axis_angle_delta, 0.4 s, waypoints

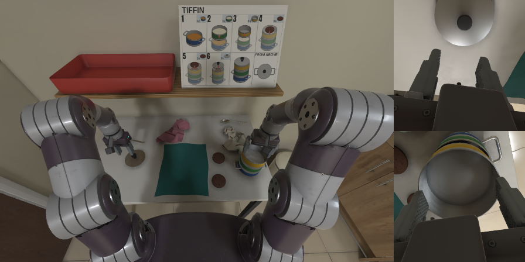R 390 -268 155, 1 3 -100, -21 -98 -3, 94. L 417 344 115, -1 -1 -100, 0 -100 1, 50. Base. Head 0 48. Camera 17 1 708, 67 0 -74, 0 -100 0

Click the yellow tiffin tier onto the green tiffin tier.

right position: 0.0 -0.1 -1.3; rotation: -0.97 0.13 -0.20 1.6; gripper: 9.4
left position: 0.1 0.0 0.0; rotation: 0.34 0.94 0.01 0.1
base: 0.0 0.0 0.0
